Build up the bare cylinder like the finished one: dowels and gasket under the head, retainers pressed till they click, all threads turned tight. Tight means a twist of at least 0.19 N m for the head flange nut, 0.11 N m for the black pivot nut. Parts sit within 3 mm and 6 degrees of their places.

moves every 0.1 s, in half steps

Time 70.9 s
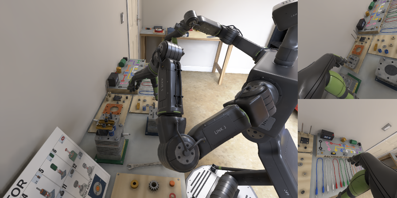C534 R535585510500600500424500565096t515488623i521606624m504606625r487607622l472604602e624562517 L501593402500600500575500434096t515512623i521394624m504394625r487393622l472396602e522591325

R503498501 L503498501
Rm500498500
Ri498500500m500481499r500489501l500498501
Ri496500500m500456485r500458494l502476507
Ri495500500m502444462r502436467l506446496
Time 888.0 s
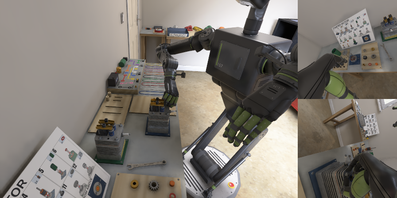C534 R527632434459589478541497409010t517529607i518565608m506544574r491540566l479539559e529596541 L565577334500600501591500542096t515512623i521394624m504394625r487393622l472396602e644575323

hold
R500500502506472494500
R498500502510444486500
R496498500508434488500
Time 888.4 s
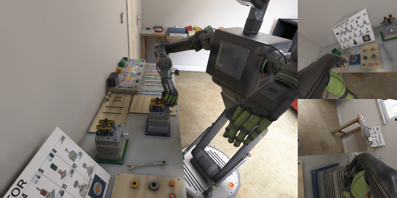C534 R527633434471592473563498423010t517529606i518565608m506543574r491540566l479539559e526592540 L565577334500600501591500542096t515512623i521394624m504394625r487393622l472396602e644575323

R500498500504426494500
R504498502500428498500
R504496506500438500500
R504496506500456500500
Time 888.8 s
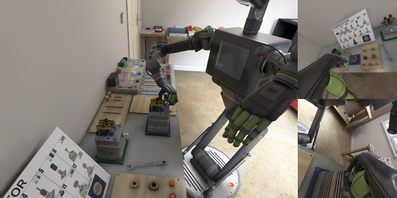C534 R528632434487592464592498462010t517529606i517565608m506543574r491540566l479539559e521591532 L565577334500600501591500542096t515512623i521394624m504394625r487393622l472396602e644575323

R502498502500480500500
hold
R502498502
hold
Rt500505500i500495500
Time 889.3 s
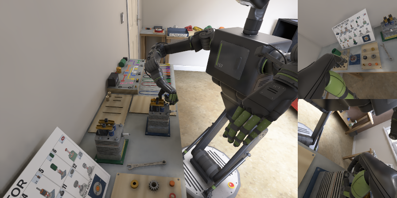C534 R528632434489592463594498466010t517529606i518565608m506543574r491540566l479539559e521591530 L565577335500600501591500542096t515512623i521394624m504394625r487393622l472396602e644575323

hold
hold
Ri501495500
Rt500496500i501495500
Rt500496500i500497500
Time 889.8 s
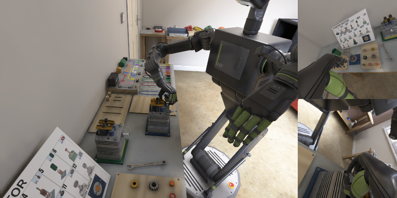C534 R528632434489592463594498466003t517533607i518559609m506543574r491540566l479539559e521591530 L565577334500600501591500542096t515512623i521394624m504394625r487393622l472396602e644575323

Rt501510494i502489493m500500499r499500499l500500499
Rt503523487i504480485m500500497r499500497l500500497
Rt505530479i507474476l501500497
Ri507474477m500500497r500500497
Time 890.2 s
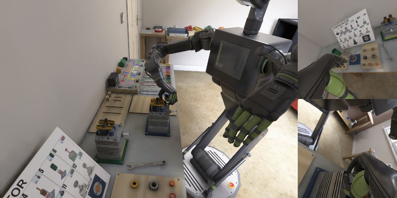C534 R528632434489592464594498466002t517534606i519558608m506543572r490540564l479539557e521591530 L565577334500600501591500542096t515512623i521394624m504394625r487393622l472396602e644575323

R500500502500506500500t505530478i507472476m500500497r500500497l501501498
R500500500500516500500t505529478m500500497l500500498
R500500498500524500500i507471475m500500497r500500497l500500498
R498500498500528500500m500500497r500501497l500500498
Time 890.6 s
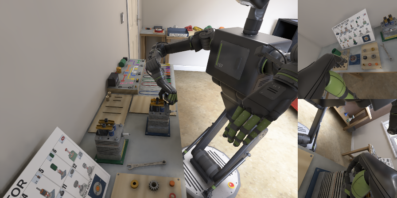C534 R528632434486593465590497456001t517536606i519559608m506544568r490540561l479540555e521591532 L565577335500600501591500542096t515512623i521394624m504394625r487393622l472396602e644575323

R498500496498528502500
R498500496498530502500m500500497r500501497l500501498
R496500494500524500500
R496500494500512500500
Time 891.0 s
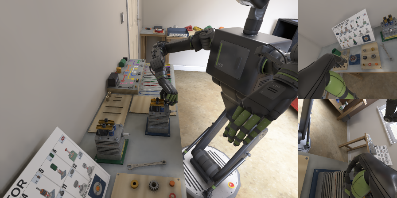C534 R528632434479593468580497440001t517536606i519559608m506544565r490541557l478541552e523591536 L565577335500600501591500542096t515512623i521394624m504394625r487393622l472396602e644575323

Rm500501498r500501499l500501499
hold
hold
R496500494498508500500t506528477r500501499
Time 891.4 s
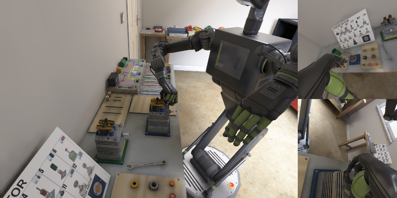C534 R528632434479593469579497439001t517536606i519559608m506545563r490542557l478542551e523591536 L565577335500600501591500542096t515512623i521394624m504394625r487393622l472396602e644575323

R494500492498512500500
R494500492500510500500
hold
hold
R496500494t504523484i504476483
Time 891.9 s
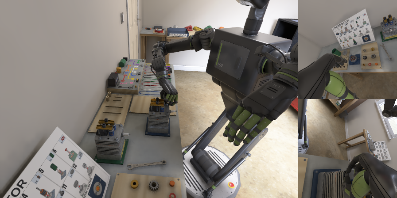C534 R528632434478593470576497435001t517536606i519559608m506545563r490543556l478542551e523591536 L565577335500600501591500542096t515512623i521394624m504394625r487393622l472396602e644575323

R496502496t501509495i501491495
R498502498t500499500i500501500
Rt500497500i500503500
Rt501494501i500506500
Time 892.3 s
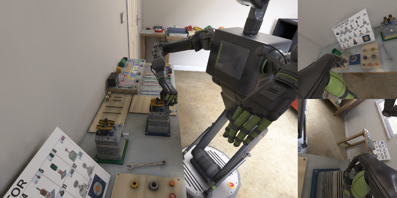C534 R527632434477593470576497435004t517533606i519561608m506545563r490543556l478542551e524591537 L565577334500600501591500542096t515512623i521394624m504394625r487393622l472396602e644575323

Rt501494501i499506500m500499505r500500503l501498502
Rt501496500m500498507r500499505l501498505
Ri499502500m500498508r500499505l501498506
R502498504i499500500m500500506r499499505l501499505
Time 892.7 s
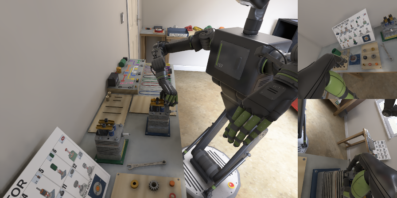C534 R527633434477593470576497435010t518529606i518565608m506542570r490542561l478539557e523591536 L565577334500600501591500542096t515512623i521394624m504394625r487393622l472396602e644575323

Rt500501500m500501504r500499505l501500504
Rm500501503r500499504
hold
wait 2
R502494502
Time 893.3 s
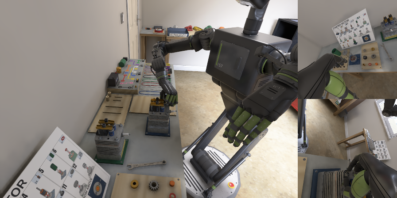C534 R527633434477593470576497435010t518530606i517565608m506543574r490540566l479539560e524591537 L565577334500600501591500542096t515512623i521394624m504394625r487393622l472396602e644575323

R502482502e494488500
R502468502e492482500
R500454502
R498444498502498500500
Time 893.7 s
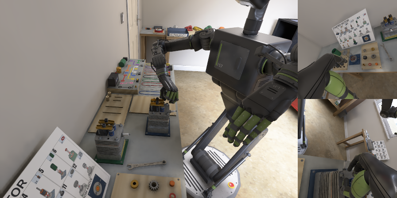C534 R527626434477593470576497435010t518530606i517565608m506543574r490540566l479539560e522588537 L565577335500600501591500542096t515512623i521394624m504394625r487393622l472396602e644575323

R488440488512488496500
R475440475524474491500
R461454461534464487500
R456474453539458483500
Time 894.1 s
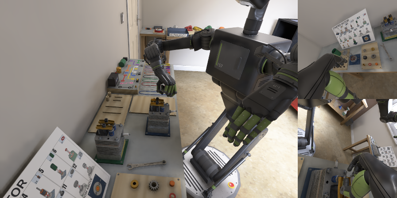C534 R522615429487597482586502448010t518530606i517565608m506543574r490540566l479539560e514582520 L565577335500600501591500542096t515512623i521394624m504394625r487393622l472396602e644575323

R456484453539456483500
R461486457538458485500
R465496463534464487500
R469512469532468489500e516464367
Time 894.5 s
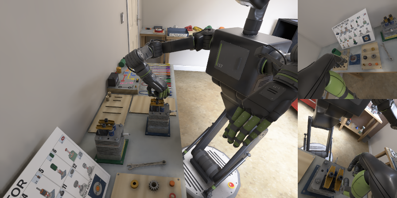C534 R514613420502600508598500478010t518530606i517565608m506543574r490540566l479539560e511576488 L565577334500600501591500542096t515512623i521394624m504394625r487393622l472396602e644575323

R473528475528472491500e526466379
R481544485516484495500e523480421
R492560496506494500500e515506464
R496556504e507518484
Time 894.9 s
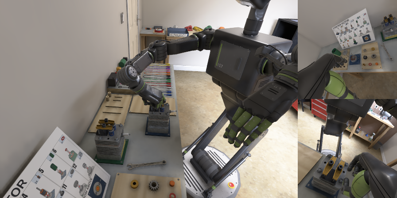C534 R510622416504597522600497492010t518530606i517565608m506543574r490540566l479539560e515572471 L565577334500600501591500542096t515512623i521394624m504394625r487393622l472396602e644575323

R500542506
R500520504
hold
hold
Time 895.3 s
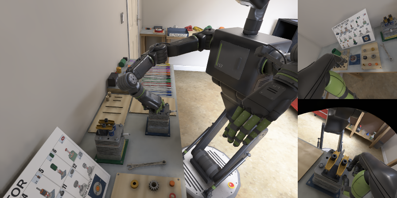C534 R510628416504597522600498492010t518530606i517565608m506543574r490540566l479539560e516575470 L565577335500600501591500542096t515512623i521394624m504394625r487393622l472396602e644575323

R502498502
R502500504
R502506504
R502514504
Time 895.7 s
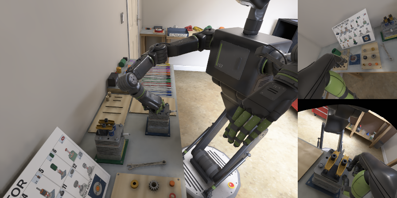C534 R510629416504598522600498492010t518530606i517565608m506543574r490540566l479539560e516575470 L565577334500600501591500542096t515512623i521394624m504394625r487393622l472396602e644575323

R502516504
R502514504
R502512504
R502510502
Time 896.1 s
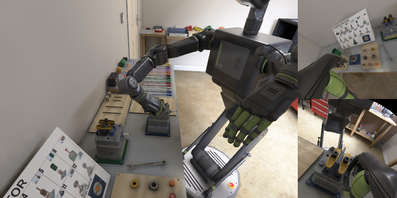C534 R510632416504597522600498492010t518530606i517565608m506543574r490540566l479539560e516577470 L565577334500600501591500542096t515512623i521394624m504394625r487393622l472396602e644575323

R502506502
hold
hold
hold
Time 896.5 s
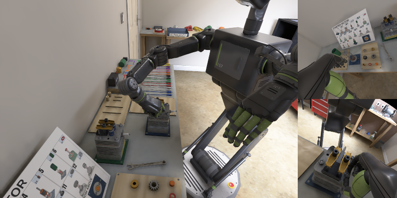C534 R510633416504597522600498492010t518530606i517565608m506543574r490540566l479539560e516577470 L565577334500600501591500542096t515512623i521394624m504394625r487393622l472396602e644575323

R500498506500494500500
R500498508500490500500
hold
hold
R502496504500498500500t500504500i501495500
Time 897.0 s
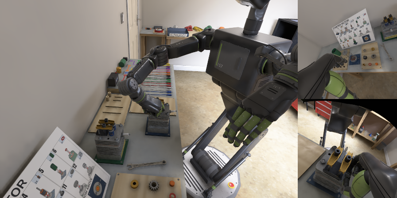C534 R510633417503597522600498496010t518530606i517565608m506543574r490540566l479539560e517577469 L565577334500600501591500542096t515512623i521394624m504394625r487393622l472396602e644575323

hold
R502498504t500504500i501495500
Ri500495500
Ri500495500
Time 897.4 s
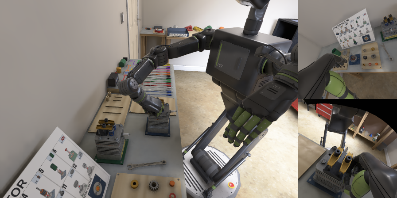C534 R510633417503597522600498497003t518534607i518559609m506543574r490540566l479539560e517577469 L565577334500600501591500542096t515512623i521394624m504394625r487393622l472396602e644575323

Rt501502498i501495498
Rt502515491i504485489m500500497r500500498l500500498
Rt504525482i506477480r500500497
Rt504528479i507474477m500500497l501500497
Rt504529478i507472476m500500497r500500497
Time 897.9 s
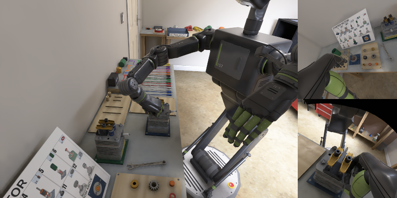C534 R510633417503597522600498497001t518535606i518559608m506543571r490540563l479539557e517577469 L565577334500600501591500542096t515512623i521394624m504394625r487393622l472396602e644575323

Rt504529478m500500497r500500497l501500498
Ri507471475m500500497l500500498
Rm500500497r500500497l500500498
hold
Rm500500497r500501497l500500498
hold
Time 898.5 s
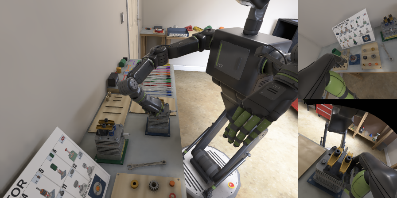C534 R510633417503597522600498497000t518536606i518559608m506544565r491541558l479540553e517577469 L565577334500600501591500542096t515512623i521394624m504394625r487393622l472396602e644575323

R502500504500502500500
R502500502500510500500m500501498r499501499l500501498
R502500500498520500500
R502500500498524500500
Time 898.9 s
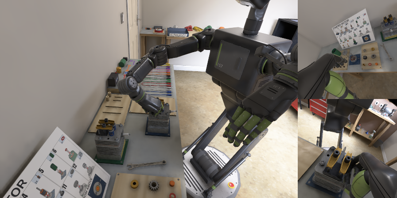C534 R510633417505598522599498487001t517536606i519559609m506544563r490542557l479540551e516578471 L565577335500600501591500542096t515512623i521394624m504394625r487393622l472396602e644575323

R502500498498526500500m500501499r500501499l500501499
R502500496500526500500
R502500496500524500500
R502500494498516500500
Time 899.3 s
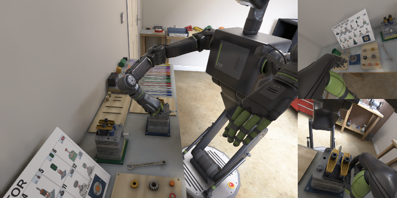C534 R510633417509597521596498470001t516536606i519559609m506545563r490542556l478541551e514579476 L565577335500600501591500542096t515512623i521394624m504394625r487393622l472396602e644575323

hold
R502500494
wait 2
R502500492500506500500
R500500492500508500500
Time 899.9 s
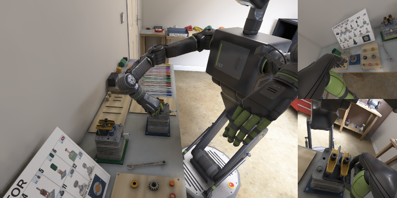C534 R510633417509597521595498469001t516536606i519559609m506545563r490542556l478541551e514579477 L565577335500600501591500542096t515512623i521394624m504394625r487393622l472396602e644575323

R500500492498506500500t506527479i507470473r500501500
hold
hold
R502500494t503516491i503482489
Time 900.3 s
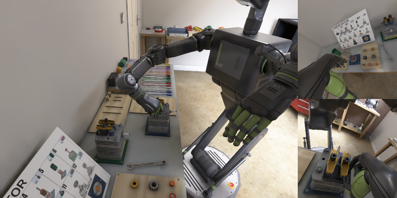C534 R510633417510597520594497467001t516536606i519559609m506545563r490543556l478541551e514579477 L565577335500600501591500542096t515512623i521394624m504394625r487393622l472396602e644575323

R502500496t499500500i500499500r500499500
R502500496t500498500i500502500
R502500498t500496501i500505500
Rt501494501i500507500m500499503r500499502l500499501
